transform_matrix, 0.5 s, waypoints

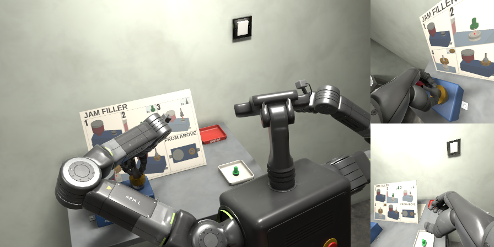R 413 -217 250, 34 69 -64, 94 -30 17, 32, tips 15 23 124, 21 70 125, 4 71 125, -12 71 122, -28 73 109. L 495 230 149, 0 0 -100, -78 -62 0, 17, tips 15 -31 124, 24 -64 125, 7 -64 125, -10 -43 56, -22 -41 51. Base. Camera -510 521 955, 77 -37 -53, -47 -88 -7
right matrix: 0.079 0.938 0.337 0.413 0.652 -0.304 0.694 -0.217 0.754 0.165 -0.636 0.250; gripper: 0.032; thumb: 0.015 0.023 0.124; index: 0.021 0.070 0.125; middle: 0.004 0.071 0.125; ring: -0.012 0.071 0.122; little: -0.028 0.073 0.109
left matrix: 0.622 -0.783 0.000 0.495 -0.783 -0.622 0.003 0.230 -0.002 -0.002 -1.000 0.149; gripper: 0.017; thumb: 0.015 -0.031 0.124; index: 0.024 -0.064 0.125; middle: 0.007 -0.064 0.125; ring: -0.010 -0.043 0.056; little: -0.022 -0.041 0.051
base: 0.000 0.000 0.000

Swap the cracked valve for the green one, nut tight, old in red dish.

right matrix: -0.343 0.916 0.208 0.434 0.791 0.163 0.589 -0.100 0.506 0.367 -0.781 0.234
left matrix: 0.357 -0.934 -0.005 0.448 -0.930 -0.355 0.096 0.278 -0.092 -0.030 -0.995 0.197; gripper: 0.002; thumb: 0.016 -0.050 0.118; index: 0.023 -0.054 0.123; middle: 0.006 -0.055 0.122; ring: -0.011 -0.043 0.056; little: -0.021 -0.041 0.052
